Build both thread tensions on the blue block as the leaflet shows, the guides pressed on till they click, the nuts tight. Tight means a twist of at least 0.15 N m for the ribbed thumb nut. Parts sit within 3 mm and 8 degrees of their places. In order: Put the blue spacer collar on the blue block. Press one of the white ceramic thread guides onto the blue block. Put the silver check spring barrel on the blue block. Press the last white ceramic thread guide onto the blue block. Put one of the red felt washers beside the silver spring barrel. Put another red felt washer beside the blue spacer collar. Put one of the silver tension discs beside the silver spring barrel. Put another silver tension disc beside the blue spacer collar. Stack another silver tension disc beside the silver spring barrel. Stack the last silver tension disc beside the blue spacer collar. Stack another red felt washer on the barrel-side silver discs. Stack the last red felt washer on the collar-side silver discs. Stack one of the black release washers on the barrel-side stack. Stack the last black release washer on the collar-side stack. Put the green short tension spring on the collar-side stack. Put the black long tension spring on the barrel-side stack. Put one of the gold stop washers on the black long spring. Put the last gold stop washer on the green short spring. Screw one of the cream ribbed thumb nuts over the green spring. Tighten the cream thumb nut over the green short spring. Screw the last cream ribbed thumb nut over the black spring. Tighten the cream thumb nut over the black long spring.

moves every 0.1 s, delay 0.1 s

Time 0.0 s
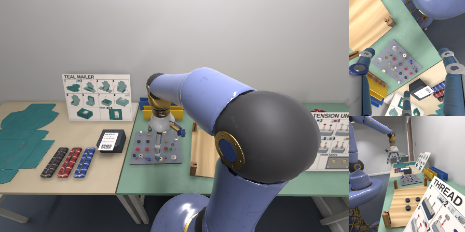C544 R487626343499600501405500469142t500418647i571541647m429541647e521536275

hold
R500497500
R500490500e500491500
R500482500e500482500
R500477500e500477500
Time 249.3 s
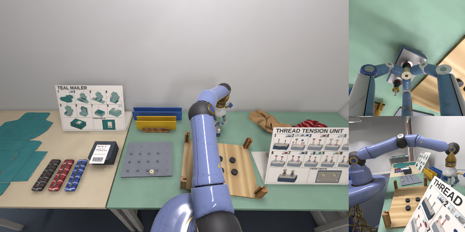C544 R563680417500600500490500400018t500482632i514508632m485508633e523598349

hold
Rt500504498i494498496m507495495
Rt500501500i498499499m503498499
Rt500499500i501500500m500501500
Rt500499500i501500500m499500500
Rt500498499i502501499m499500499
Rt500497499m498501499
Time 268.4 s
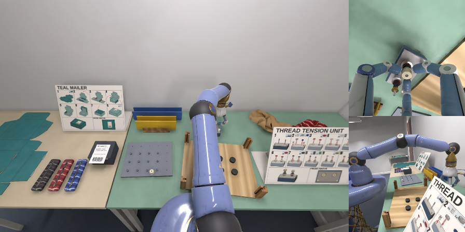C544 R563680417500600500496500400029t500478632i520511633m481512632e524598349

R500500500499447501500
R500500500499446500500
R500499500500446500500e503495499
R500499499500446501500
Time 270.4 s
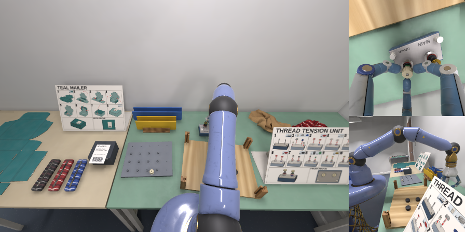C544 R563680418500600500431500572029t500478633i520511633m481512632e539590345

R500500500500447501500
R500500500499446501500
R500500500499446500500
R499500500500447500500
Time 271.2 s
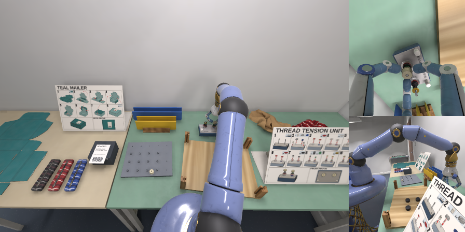C544 R563679417500600500427500432029t500478633i520511633m481512632e546589343

R501500500500479500500
hold
hold
hold
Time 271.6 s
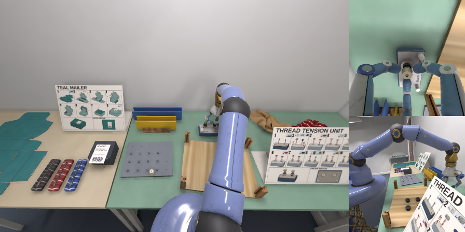C544 R563680417500600500449500414029t500478633i520511633m481512632e548589343

hold
Rt500505500i495497500m504497501
hold
Rt500505500i495497500m504497500
Rt500504500i495497500m501500500
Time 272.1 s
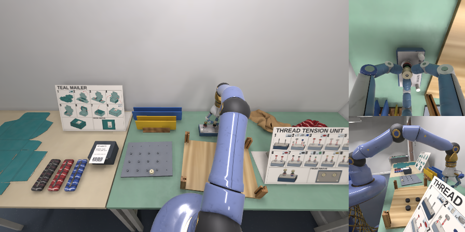C544 R563680417500600500449500414023t500481633i517509633m483510633e548589343

Rt500500499i498499498m503498498
Rt500503497i494497495m507496495
Rt500504496i492496494m510495494
Rm509495495
R500499500500512500500
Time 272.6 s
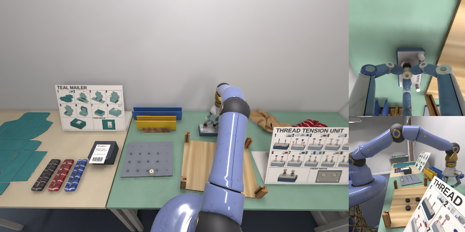C544 R563680417500600500449500414019t500483632i514508632m484509632e548589343

R500499500500534500500m508496496
R499500500500550500500
R499500500500556499500i491496495m508495495
R499499500500556499500t500505497i490496494m509494494
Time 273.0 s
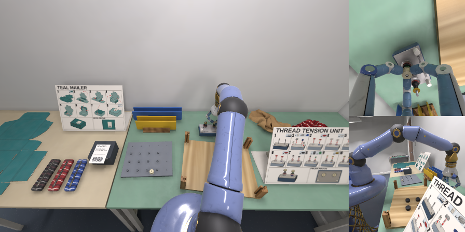C544 R563680417500600500413500451018t500483632i515507632m485509632e546589343

R499499500500556499500t500507496i489496493m510494493
R499499501500556499500
R499499501500557499500
R499499501501557499500
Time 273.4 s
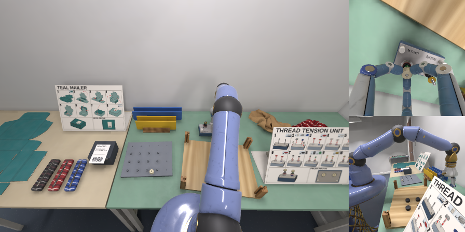C544 R563680417500600499404500530018t500483632i515507632m485508632e542589344

R499499501501556499500
R499499501500556499500
R500499502500556499500
R500499502500556499500
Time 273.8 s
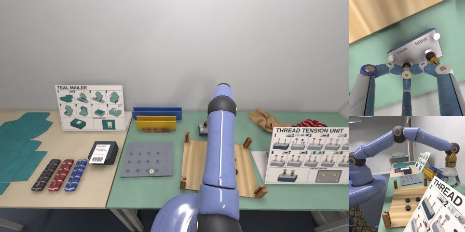C544 R563680417500600500457500590018t500482632i515507632m485508632e538589345

R500499502501557499500m509494494
R500499502501557499500
R500499502500556499500
R501499502500556500500e490507504
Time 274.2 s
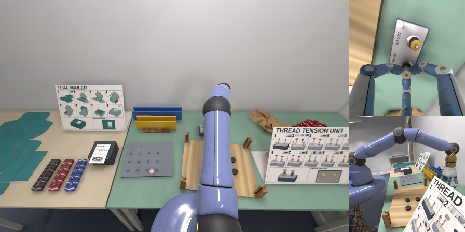C544 R563680418500600500536500593018t500482632i514506632m485508632e535591346

R501499502501556500500
R501499502501556499500
R501499501500557499500
R501499501500553499500
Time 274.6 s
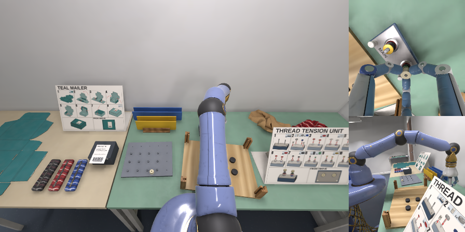C544 R563681418500600500593500538018t500482632i514506632m484508633e531593348

R501499501500545499500
R501499501500539499500i490499494
R501499501500537499500
R502499501501536499500m510491492
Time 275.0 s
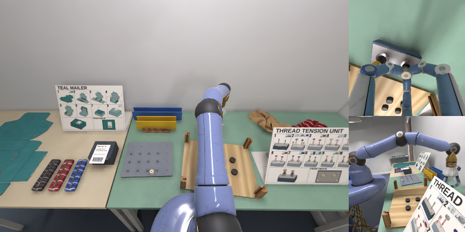C544 R563681418500600499597500474018t500483632i514505632m485510633e529595348

R502499500501536500500
R501499500500537500500
R501499500500537499500
R501499500500537499500i489501495m509489492
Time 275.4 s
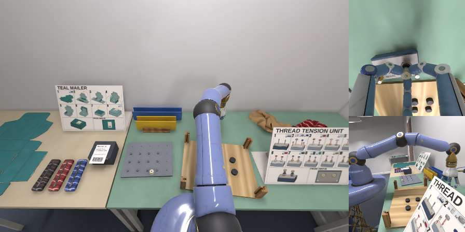C544 R563681418500600500571500429018t500483632i514505632m485511633e527596349

R501499500500537499500
R500499500500537500500
R500499500501537500500i489502494m508486491
R500499500500529500500
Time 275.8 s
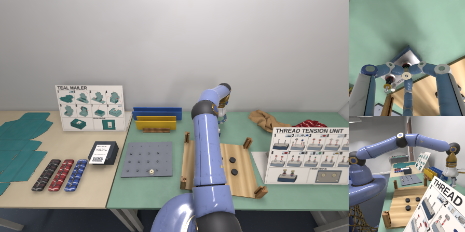C544 R563681418500600500525500403018t500484632i514505632m485513633e525597349

R500499500500515500500
R500499501500505500500i488503494m507484491
hold
hold
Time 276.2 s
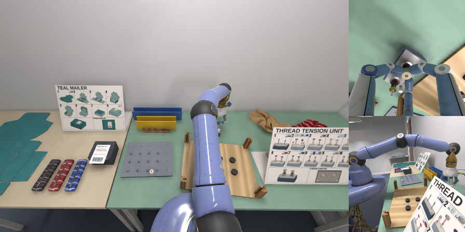C544 R563681418500600500505500400018t500484632i514505632m486513633e525598349

R500499500500507499500e496503501
R500499500500513499500i488504495m507483491
R500499501500511500500
R500499501
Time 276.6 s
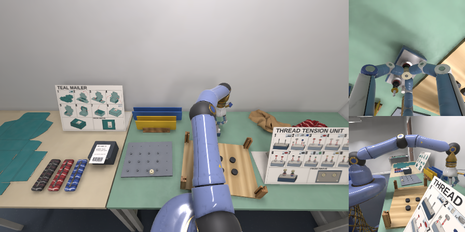C544 R563680417500600499495499400018t500484632i514506632m486513633e524598349

hold
R500499501
Rt500504497i493499496m507489493
Rt500501499i498499499m502496498
Rt500499500i501500500m499500500
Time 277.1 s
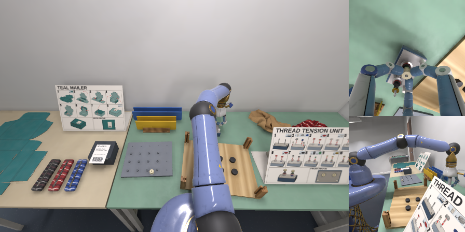C544 R563680417500600499493499400018t500483632i511510632m486513633e524598350

Rt500499500m498500500
Rt500498500i501501500m498500500
R500500500500500500500t500497500i502501500m497500500
Rt500495500i506503499m495501499
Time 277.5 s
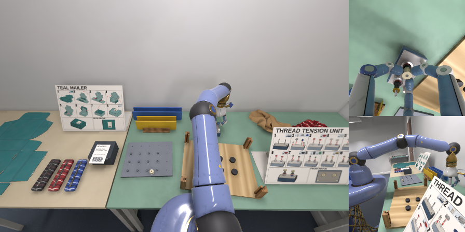C544 R563680418500600500492500400022t500482632i514511633m485515634e524598349

Ri506502499m494499499
Ri505501500m497498499
Rt500499501i502499501m499497500
R500500499500497500500
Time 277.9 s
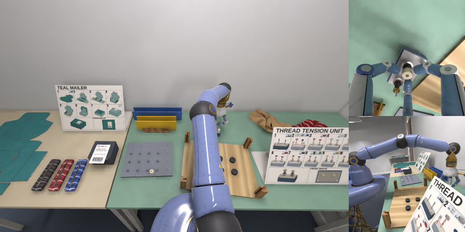C544 R563680418500600500492500400032t500477632i519513632m479514633e524598349

R500500500500482500500
R500499500500466500500
R500499500500458501500
R500499500500457501500
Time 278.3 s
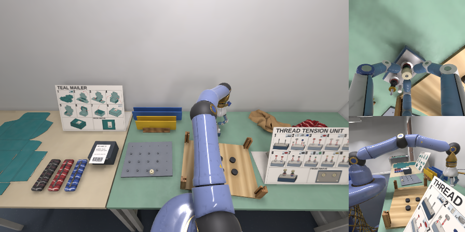C544 R563680418500600500517500401031t500477633i520512633m479512633e524598349

R500500501500456500500
R500500501500456500500i501500500
R500499500499456501500
R500499500499459501500
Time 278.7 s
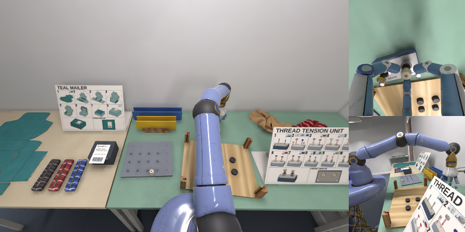C544 R563680418500600500572500431031t500477633i520512633m479512633e527596349

R500500500500474500500
hold
hold
hold
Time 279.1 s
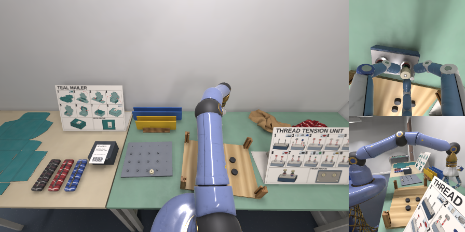C544 R563680418500600500593500464032t500477633i521512633m479512633e528595348

Rt500503500i497498500m502498500
Rt500505500i495497500m504497500
Rt500505500m504497500
Rt500504500i495497500m504497500
Rt500499500i495497500m500500499
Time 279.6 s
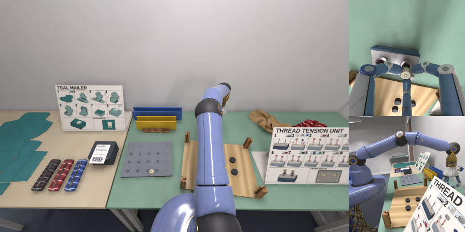C544 R563680418500600500593500463024t500481633i517510633m482510633e528595348

Ri495497499m500500499
Ri495497499
Rt500502499i498499498m503499499
R500499500t500505498i495497496m506496497
Rt500507496i492496493m510495494
R500499500500501500500t500505497i492496495m508496495
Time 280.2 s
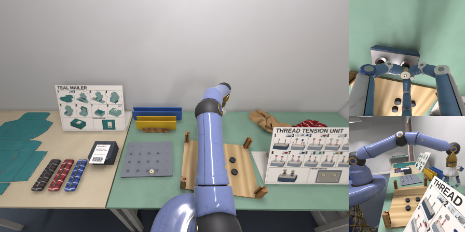C544 R563680418500600500593500463019t500481633i512507633m483510633e528595348

R500500500500508500500i493496495
R500500500500516500500e496504501
R500500500500520500500
R500500500500519500500i492498495m507495496
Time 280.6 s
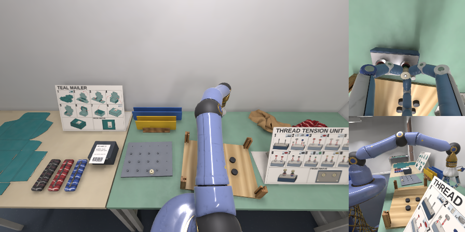C544 R563680418500600500590500456018t500482632i512506632m484510632e528595349

R500499500500512500500i491498495m507493495
Rt500505497i490498494m507492495
Rt500506497i488498494m508491494
Rt500507496i488498493m508490493
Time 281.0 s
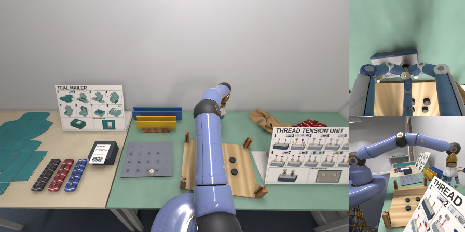C544 R563680418500600500579500438018t500482632i513504632m485512632e527596349

R500500500500502500500
R499500500500508500500t500506496i487499493
R499500500500513500500
R499500500500510500500
Rm507488493
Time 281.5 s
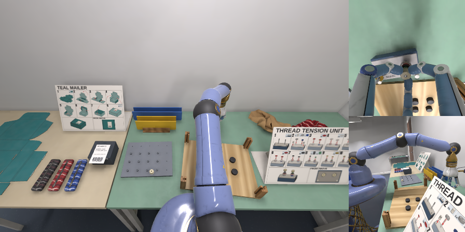C544 R563680418500600500572500431018t500483632i513504632m485513632e527596349

hold
R499500500500501500500i486500492m507487493
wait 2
Rt500505498i489500495m507493495
Rt500502499i496500498m502496498
Rt500499500i501500500m499500500
Rt500498500
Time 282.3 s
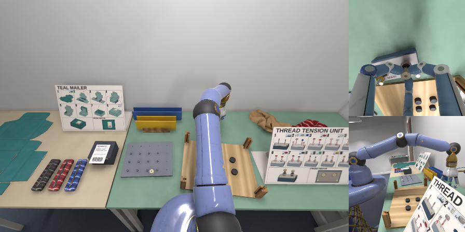C544 R563680418500600499570500428018t500483632i513505632m486514632e527596349

Rt500498500i501501500m498500500
Rt500497500i501502500m497501500
Rt500494500i506505500m494502500
Rt500494500i509508499m492501500
Ri508507500m495499500
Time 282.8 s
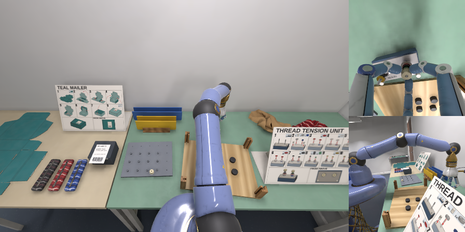C544 R563680418500600499570500428024t500479632i516506633m483515632e527596349

Ri503504500m499498500
Rm500498500
hold
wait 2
R500487499t500501500i499499500m501499500
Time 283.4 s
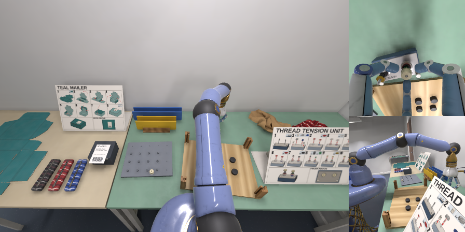C544 R563680418500600499570500428037t500474632i523513632m477513632e527596349

R497476497500499500500t500504499i496498498m504497498
R488472484501494500500t500501500i499499500m501499500
R477478470500488500500t500503499i496498498m504498498
R468485462499485500500t500499501i501501501m499501501
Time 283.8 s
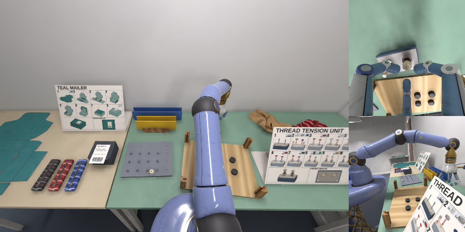C544 R562674417500600500571500429032t500476632i521512631m479512631e523589346

R465492460499484500500
R463496460499484500500t500498501
R462498460499484500500e472469472
R461501461499484500500
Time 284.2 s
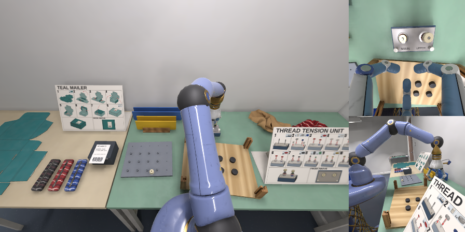C544 R547669400500600501585500448033t500476632i521512632m479512632e511571335

R460503462499484500500
R459504463499484500500
R459504464499484500500
R459506466499485500500
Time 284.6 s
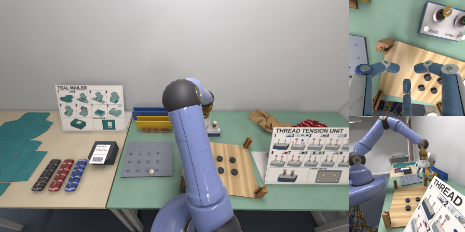C544 R531670384500600501595500469034t500475633i521513632m479512632e502560323

R458507467499485500500
R458508468499484500500
R458508468499484500500
R457509469499484500500
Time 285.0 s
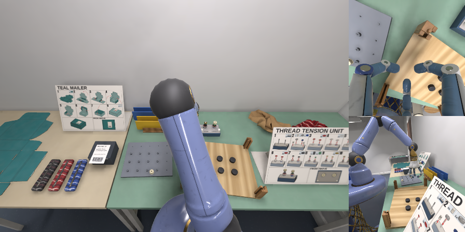C544 R513673370500600501600500491034t500475633i521513632m479512632e496554313

R456510471499485500500
R455511473499485500500
R455512473499484500500
R456513474500484501500
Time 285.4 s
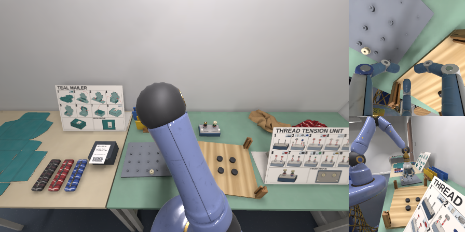C544 R494677357501600500599499514034t500475633i521513632m479512632e491552305

R456515476500485501500
R459516479499485500500
R463516483499485500500
R473514488500487501500
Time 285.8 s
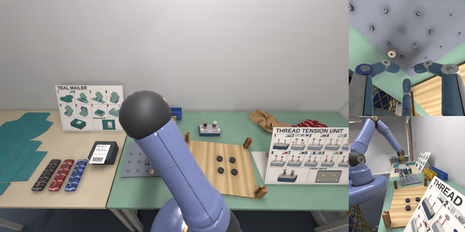C544 R476683347501600500593499536034t500475633i521513632m479512632e483554301

R483511493500490501500
R492507497500494501500
hold
hold
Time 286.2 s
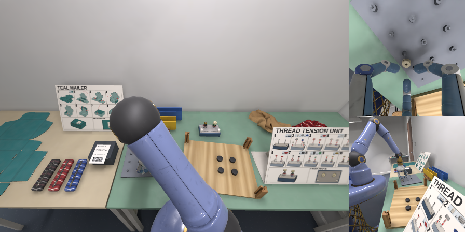C544 R468688344501600500587499549034t500475633i521513632m479512632e479557301

hold
hold
R500510500
R500519499
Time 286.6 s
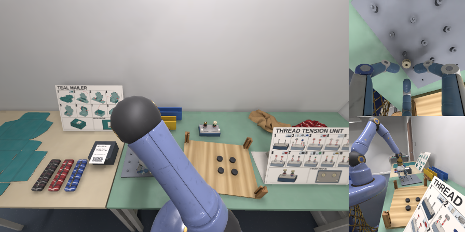C544 R468688344500600500587500549034t500475633i521513632m479512632e479557302

R500520500
R500515500
R501510500
R501507500
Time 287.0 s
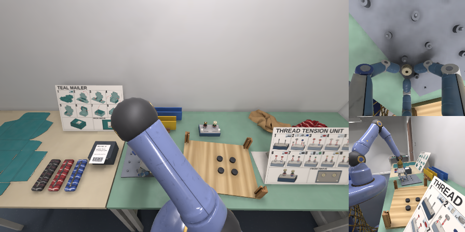C544 R468696344500600500587500549034t500475633i521513632m479512632e477562306

R500503500
hold
Rt500503500i498499500m502499500
Rt500506500i496498500m504498500
hold
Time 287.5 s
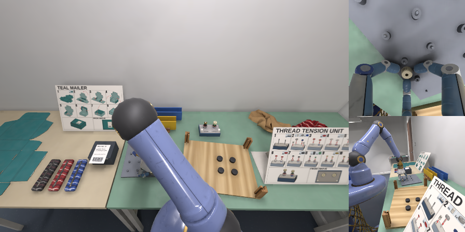C544 R468697344500600500587500549033t500476632i521512632m479512632e477563308

Rt500504500i496498500m504498500
Rt500503500i496497500m504498500
Rt500503500m504498500
Rt500501500i501500500m504498500
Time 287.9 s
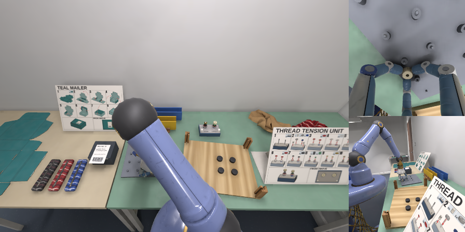C544 R468697344500600500587500549023t500481632i517510632m483510632e477563308

Rt500500499i497498498m502498498
Rt500503497i493496496m505497496
hold
Ri494497497
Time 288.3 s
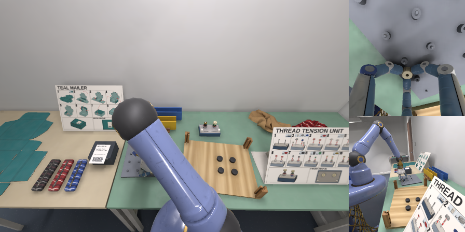C544 R468697344500600500587500549019t500482632i516509632m485508632e477563308

hold
hold
R500496500
R500491500
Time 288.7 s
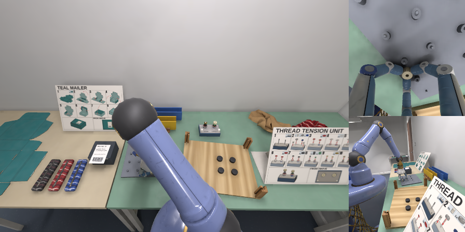C544 R468697344500600500587500549019t500483631i515509632m485508632e477563308

R502484500
R506479502500499500500
R518474509500492500500
R531472517499484500500
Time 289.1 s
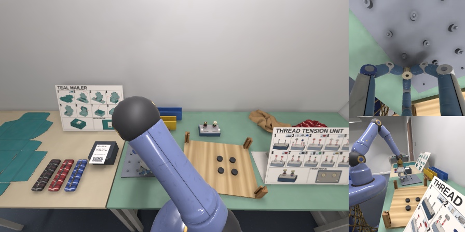C544 R469691344500600500587500550019t500483631i515509632m485508632e479559304

R540474523499481500500t500504498i494496496m506497496
R544477527499480500500i493496495m507496496
R545480529500480499500t500505498i492496495
R545482531500480499500
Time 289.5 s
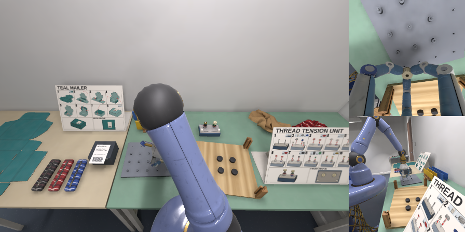C544 R484681353499600500571500570019t500483631i515508632m485508632e492552306

R544483533499480500500
R543485534499480500500m508496495
R542486536500480500500
R542487537500481500500
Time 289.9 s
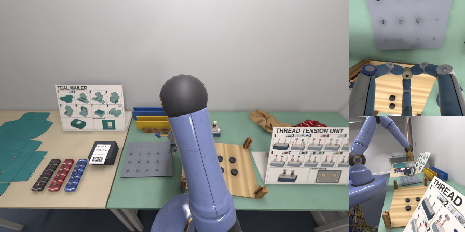C544 R503673366500600500548501588018t500483632i515509632m485508632e504551312

R541489538500481500500e518510519
R540490540501480500500
R539491541501480500500
R539491541500480500500
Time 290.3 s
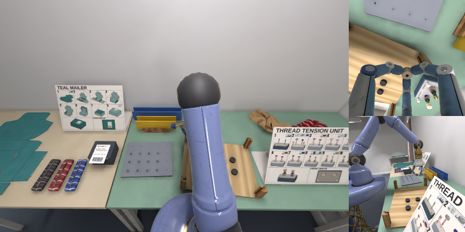C544 R520668382500600500521500598018t500483632i515509632m485508632e512555320

R537493543500480499500
R536495545501480499500
R534497545501480500500
R531499544501481500500
